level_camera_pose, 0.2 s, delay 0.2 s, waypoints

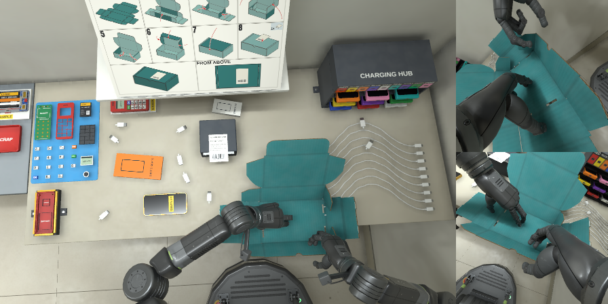R 261 1085 -69, -30 93 -21, -3 21 98, 43, tips 15 18 124, 24 76 125, 6 76 125, -10 40 66, -21 39 60. L 132 1148 25, 2 100 2, -100 2 -5, 96, tips 15 8 122, 24 -106 124, 6 -107 125, -10 -41 66, -22 -39 60. Base. Camera 1984, 0 98 22, 100 0 0
R565771233470593479497521598043t500500500i500500500m500500500r500500500l500500500 L533787256502600502400502495096t500500500i500500500m500500500r500500500l500500500 B500500500

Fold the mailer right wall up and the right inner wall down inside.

R565781235470593479496521598043l499500500 L532790256497600500400497495084t501500500i500500501m501508503l500500499
